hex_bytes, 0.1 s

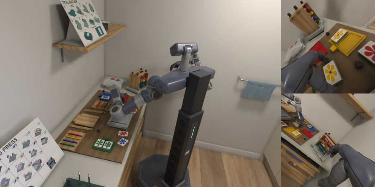R 422 746 1878, -26 97 2, -96 -26 11, 77, tips 15 1 124, 24 93 125, 6 93 125, -10 40 66, -22 39 60. L -91 991 1568, 0 100 -1, -37 -1 -93, 80, tips 15 1 124, 24 -94 125, 6 -94 125, -10 -41 65, -22 -39 59. Base. Camera 1024, 5 48 88, 100 -9 0

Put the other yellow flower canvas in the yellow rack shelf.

80080080080080080031F80080080080080080080080080080080080080080080080180C81480080080041D8017F4801800800800800800800800800800800800800800800800
